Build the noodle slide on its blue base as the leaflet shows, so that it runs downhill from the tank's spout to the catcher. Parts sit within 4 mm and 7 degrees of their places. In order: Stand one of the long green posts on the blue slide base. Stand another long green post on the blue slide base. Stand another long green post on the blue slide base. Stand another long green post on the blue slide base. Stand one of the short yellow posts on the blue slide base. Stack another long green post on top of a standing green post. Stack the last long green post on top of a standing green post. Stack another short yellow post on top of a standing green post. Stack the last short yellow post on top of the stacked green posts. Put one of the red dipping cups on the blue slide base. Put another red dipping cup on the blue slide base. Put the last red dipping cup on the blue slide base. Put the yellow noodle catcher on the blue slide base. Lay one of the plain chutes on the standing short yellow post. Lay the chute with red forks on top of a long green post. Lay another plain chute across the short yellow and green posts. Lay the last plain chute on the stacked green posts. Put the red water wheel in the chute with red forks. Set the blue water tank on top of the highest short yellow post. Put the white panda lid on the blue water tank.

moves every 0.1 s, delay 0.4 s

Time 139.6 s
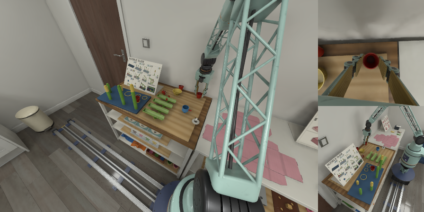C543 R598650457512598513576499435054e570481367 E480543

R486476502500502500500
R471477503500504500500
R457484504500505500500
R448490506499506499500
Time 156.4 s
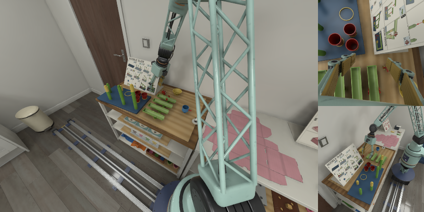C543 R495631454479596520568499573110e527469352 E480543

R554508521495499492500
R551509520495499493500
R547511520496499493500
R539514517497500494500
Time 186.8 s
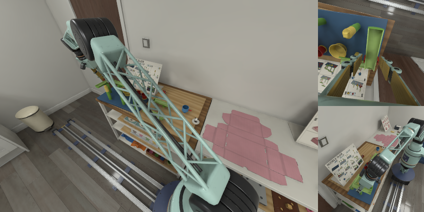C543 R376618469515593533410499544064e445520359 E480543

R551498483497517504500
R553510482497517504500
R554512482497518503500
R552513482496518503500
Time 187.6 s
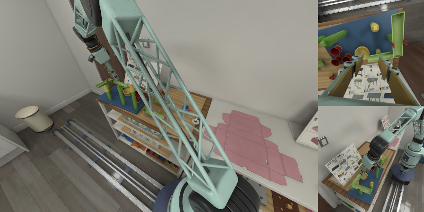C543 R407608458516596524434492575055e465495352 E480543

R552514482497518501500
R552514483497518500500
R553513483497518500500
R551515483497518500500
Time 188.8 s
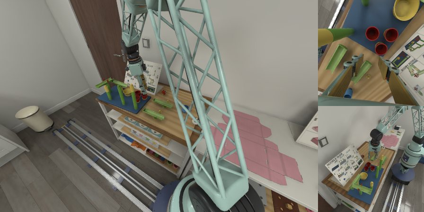C543 R473627436518598502506496600055e499473349 E480543

R543512485498515497500
R535513489498512497500
R527513492498510498500
R516513495499507498500
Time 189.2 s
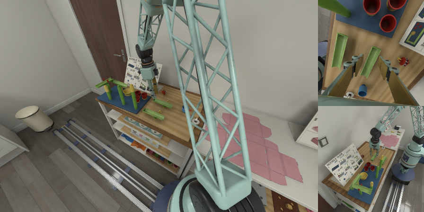C543 R495633428518598495531499595055e509471350 E480543

R508511498499504498500
R502507499
hold
hold
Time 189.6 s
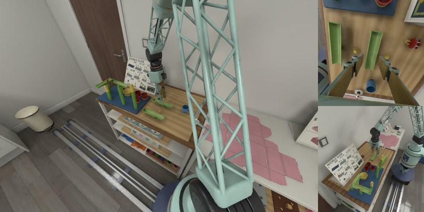C543 R509638424519598490547500588055e516471353 E480543

hold
R500506500499501499500
R500513501499502498500
R499519501499502498500
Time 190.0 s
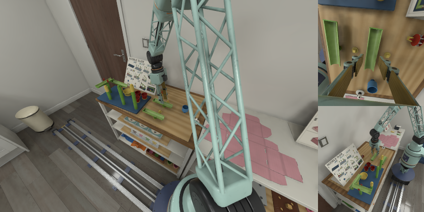C543 R510641423520597489549500587055e517473355 E480543

R499519500499501499500
R500515500
R501510500
R500505500
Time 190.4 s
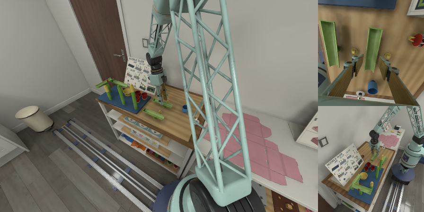C543 R510644424521597487550500586055e515474357 E480543

hold
hold
R500500500500500500483
hold
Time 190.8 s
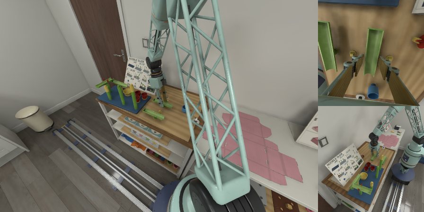C543 R510650423522597486551501586055e514478362 E480543

hold
hold
hold
hold
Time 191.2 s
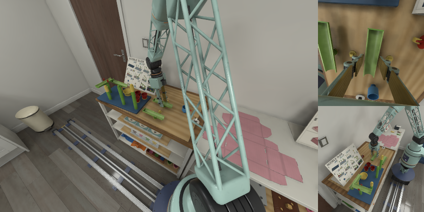C543 R510650424522597486551501586055e514479362 E480543

R500499500501500501495
R501499499503500504500
R502497499505500507500
R502492499
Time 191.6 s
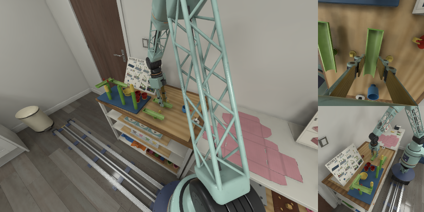C543 R510650424522597486551501586042e514479362 E480543

R501486500
R499483501500503500500
R499482502500507500500
R497481504499512500500
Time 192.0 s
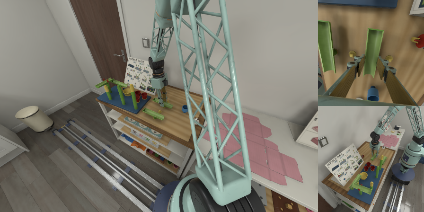C543 R510650423517598491551499586042e516476359 E480543

R494480507499515500500
R490480510499517500500
R487481512500518500500
R484483514500519500500
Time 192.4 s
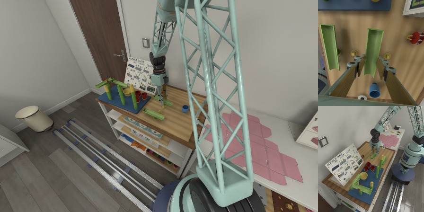C543 R510642424515599491557499582042e519472355 E480543

R482485516500519500500
R480487517500519501500
R479488517500519501500
R478490516500519501500
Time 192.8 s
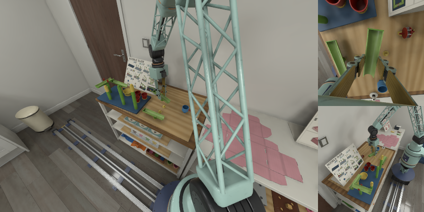C543 R505634428512598487576500565042e519471354 E480543

R478492516500518501500
R477492516501518501500
R477492517501519501500
R477492516501519500500
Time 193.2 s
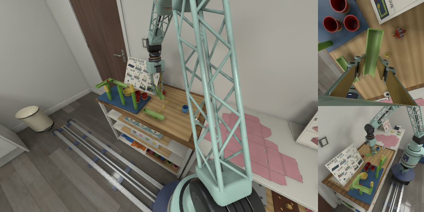C543 R497628435508598484591500541042e517474357 E480543

R478494515500519501500
R477493513500519501500
R477492513501519501500
R476492512501518501500
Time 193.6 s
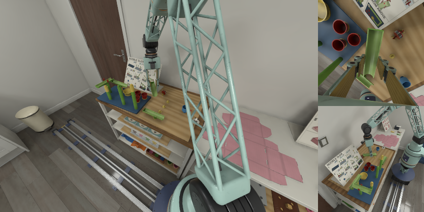C543 R488624441504598483598500518042e514478361 E480543

R476493511501518501500
R476493510500519501500
R476492509500519501500
R476492507501519501500
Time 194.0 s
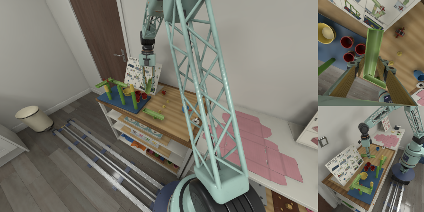C543 R477621448498598482599499487042e512481364 E480543

R475492506501519501500
R474492505501519501500
R475493504500518501500
R475493502500518501500
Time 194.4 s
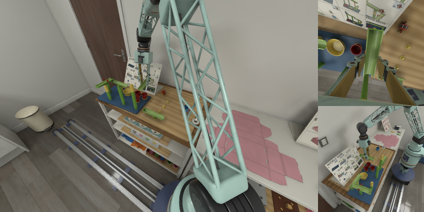C543 R467618452494598483592499460042e508483365 E480543

R474493501500519501500
R473492500501519501500
R474492500501519501500
R474491499501519501500
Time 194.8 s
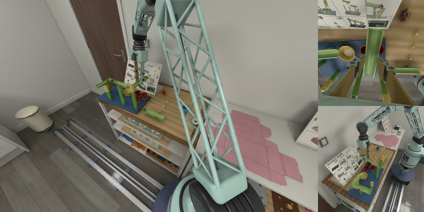C543 R457615454490598486577499436042e505484365 E480543

R473491498500518501500
R473492496500518501500
R473493496500519500500
R473492495500519501500
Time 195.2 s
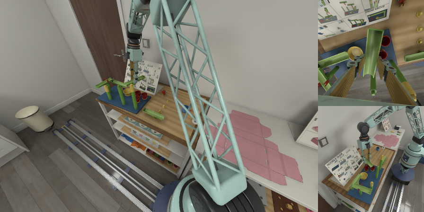C543 R445611454486599490556500417042e501483362 E480543

R473492495500518501500
R473492494501518501500
R472492494501519500500
R473492494500519500500
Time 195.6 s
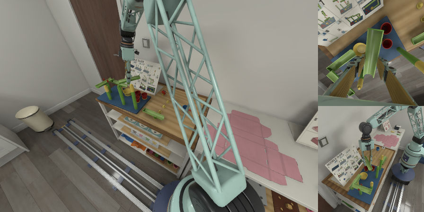C543 R434608452484599494531499405042e497482359 E480543

R472492495500518501500
R473493496500518501500
R473492496500519501500
R475493497500518501500
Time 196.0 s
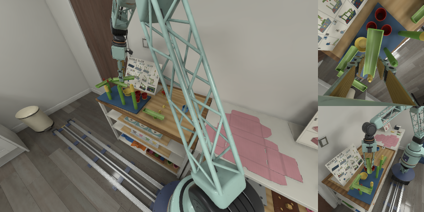C543 R422604450483599500503500400042e492480355 E480543

R478494497501515501500
R482495498501513500500
R485495499500510500500
R489496501500507501500
